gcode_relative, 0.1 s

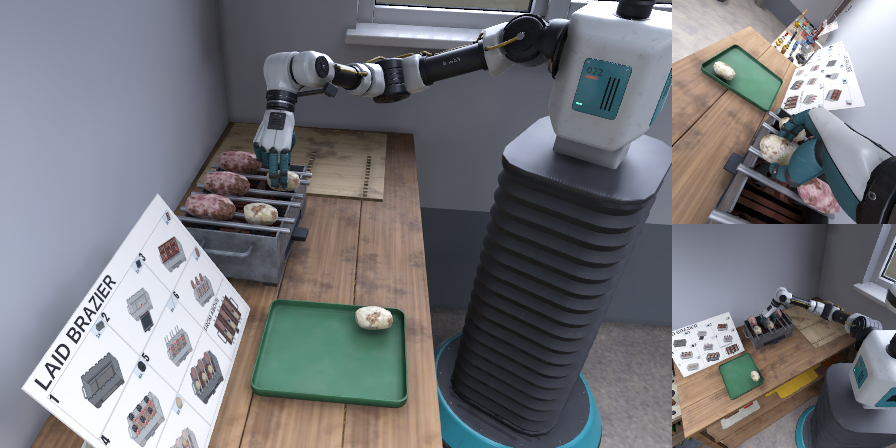R 480 -488 997, 0 0 -100, 86 50 0, 40, tips 15 19 124, 24 74 125, 7 74 125, -10 42 57, -21 41 51. Base. Camera 1204 198 1561, -66 -49 -57, -62 79 3

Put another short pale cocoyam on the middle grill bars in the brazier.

G91 G1 X0.2 Y-7.1 Z-4.8 A-0.1 B0.1 C-0.3 S24.8
